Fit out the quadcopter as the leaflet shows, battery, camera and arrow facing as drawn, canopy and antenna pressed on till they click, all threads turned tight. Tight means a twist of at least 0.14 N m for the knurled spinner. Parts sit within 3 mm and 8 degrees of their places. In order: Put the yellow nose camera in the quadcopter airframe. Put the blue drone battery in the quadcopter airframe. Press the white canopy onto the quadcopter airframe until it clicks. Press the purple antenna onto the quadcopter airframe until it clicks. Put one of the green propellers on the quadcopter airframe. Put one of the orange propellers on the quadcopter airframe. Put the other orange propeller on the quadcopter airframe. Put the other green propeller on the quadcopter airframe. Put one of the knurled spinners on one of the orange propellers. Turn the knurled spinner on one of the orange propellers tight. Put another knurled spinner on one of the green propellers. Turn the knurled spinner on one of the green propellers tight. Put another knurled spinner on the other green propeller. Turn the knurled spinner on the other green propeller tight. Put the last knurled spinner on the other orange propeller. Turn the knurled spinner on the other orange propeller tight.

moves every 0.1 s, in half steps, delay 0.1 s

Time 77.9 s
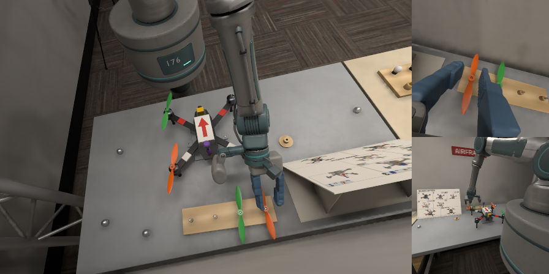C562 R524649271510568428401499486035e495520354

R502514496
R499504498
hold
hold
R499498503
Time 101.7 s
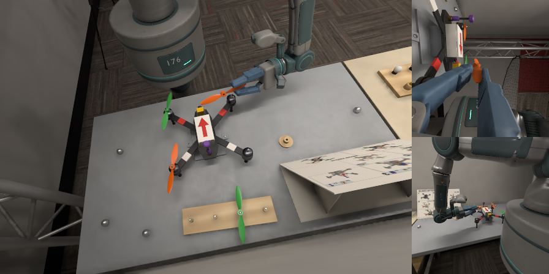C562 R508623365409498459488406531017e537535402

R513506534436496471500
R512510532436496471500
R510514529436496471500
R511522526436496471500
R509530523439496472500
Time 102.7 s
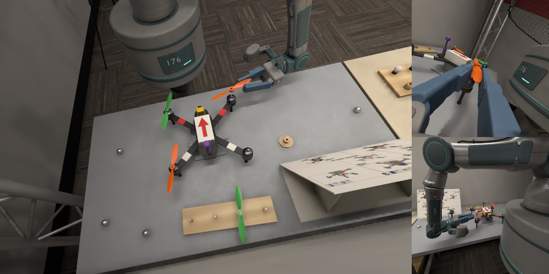C562 R514636377410494456457484589017e542550413

hold
hold
R496502498498500501500
R495508496497500502500
R495510499497500502500
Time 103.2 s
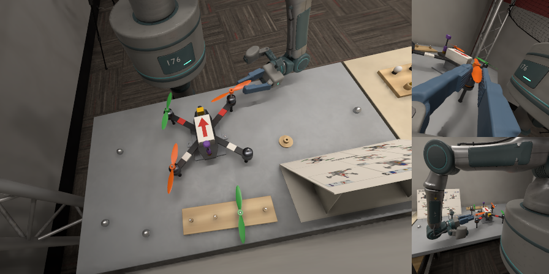C562 R514638376410494456457485589017e542551413

R497508502
R497506502
R498506501
R497508499
R497508499
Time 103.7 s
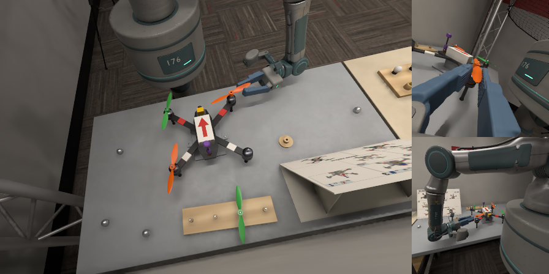C562 R514641376411493456457485589017e542555412

R498510501
R497510502
R497510502
R497508499
hold
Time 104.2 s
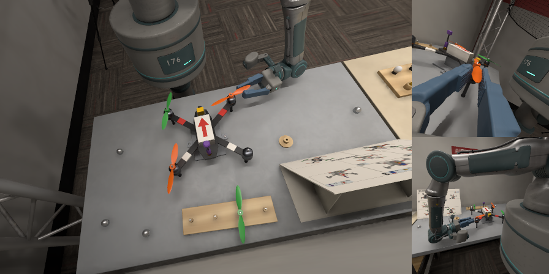C562 R514644376411493456457485589017e542559412

hold
hold
R496498505500500500516
R495496508
R494496506
hold
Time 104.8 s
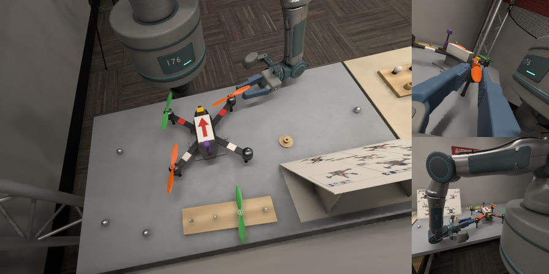C562 R513644377411492456457485589031e542559413

R498498501
hold
hold
hold
R503482505
R510462508
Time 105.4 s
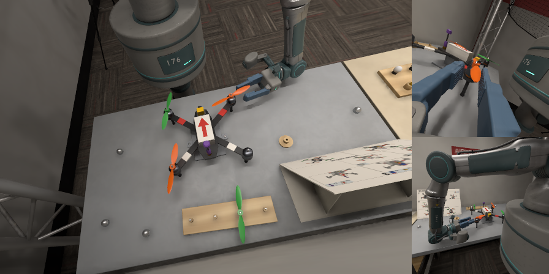C562 R513644377410493456457485589033e542559413

R519436512
R525420511502498499500
R526418496510496501500
R518428475522492505500
R506444445539486511500
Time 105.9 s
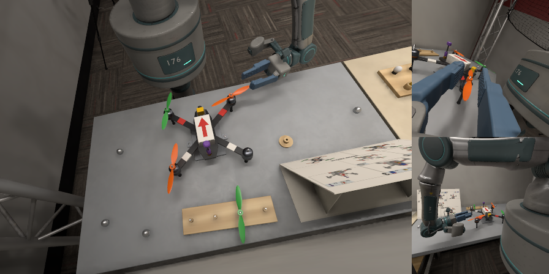C562 R519628379411494454456482588033e542543416

R499460424554480516500
R494476413562474521500
R492486414562470526500
R491494415561468528500
R489496416561466531500
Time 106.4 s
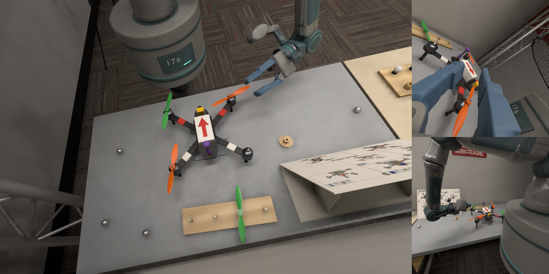C562 R519619359421508439449437558033e537525409

R489498416559464532500
R490500417556462534500
R490502417554460535500
R491504419550458537500
R491506419549456538500
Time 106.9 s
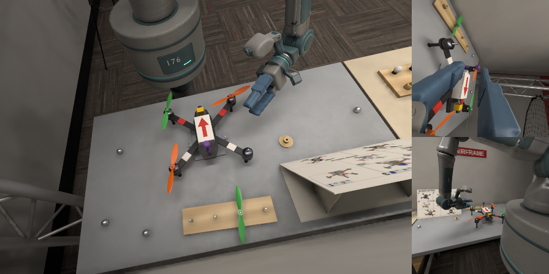C562 R517619336439524424465406498033e529513397

R490508422546454542500
R490508422544452541500
R490510422541452541500
R490512425537450543500
R491514426536450544500
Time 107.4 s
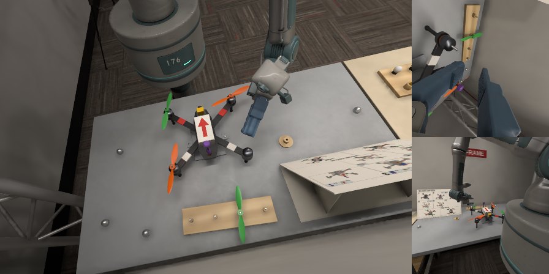C562 R515622314460540417513413452033e517505384

R491516426534448545500
R491518426531446544500
R490522429529444544500
R491524431526444543500
R490528433524444544500
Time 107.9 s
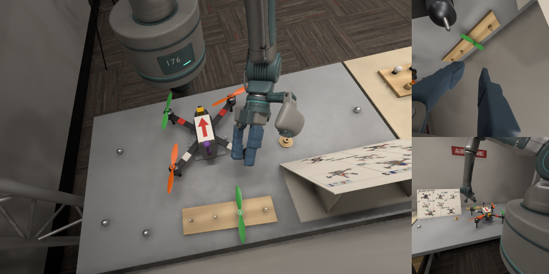C562 R513627294480553418569448450033e504503371

R491532435522442545500
R491542435520442544500
R491550435516444539500
R493560441513456529500
R494566452509472518500
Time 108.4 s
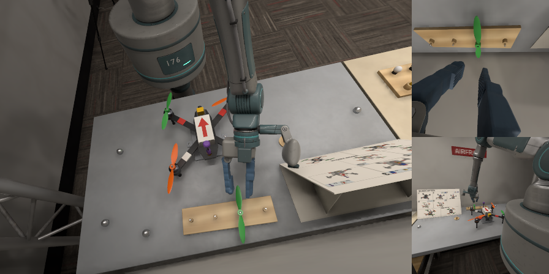C562 R512638276498565424599491489033e492509358

R498560466504486507500
R501546478
R500530488
R500518496500500500500
R499506498
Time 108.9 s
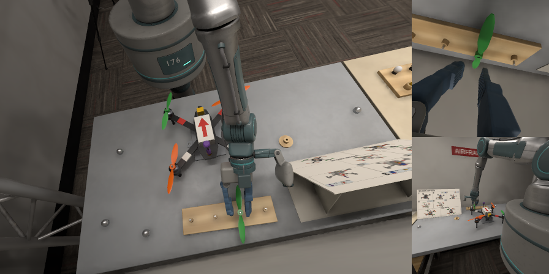C562 R512652267502568427600500502033e490522351

hold
hold
R498508501
R498520501498502501500
R498524497
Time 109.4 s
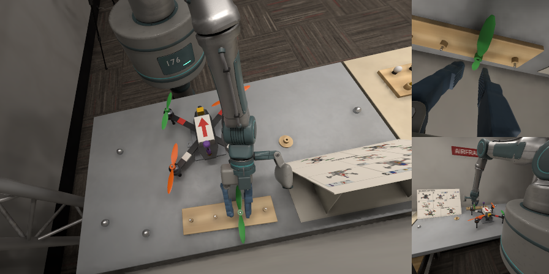C562 R512654266502568427600500502033e490524350

R499520494
R498516492
R499512494
R495506499
R494500501
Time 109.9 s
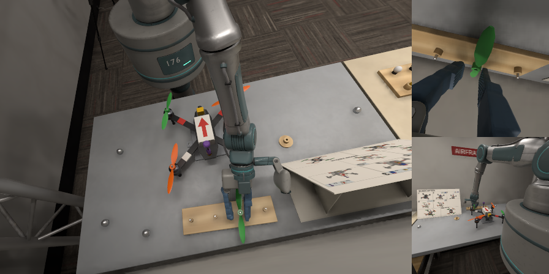C562 R511660264501568427600501501033e491530349

R495498503
hold
hold
R498496501500500500467
hold
hold
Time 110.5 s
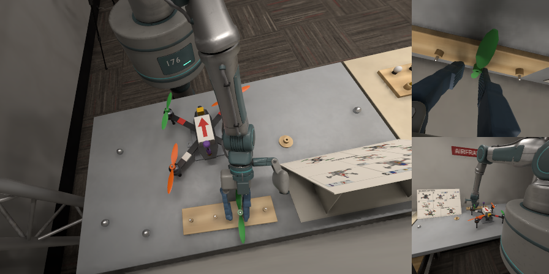C562 R511660264501568426600501502033e490530349

hold
hold
hold
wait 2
R499486503
R499472503
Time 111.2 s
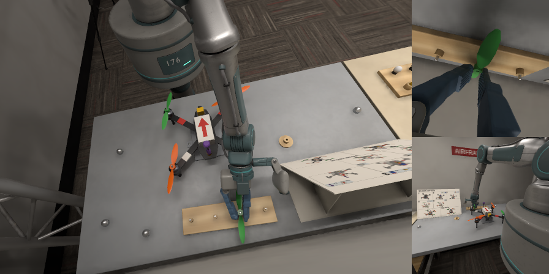C562 R511660264501568427600501502016e490530349

R499458503500498500500
R500450504502496499500
R507432512500484500500
R516418523500472500500
R524418539500466500500
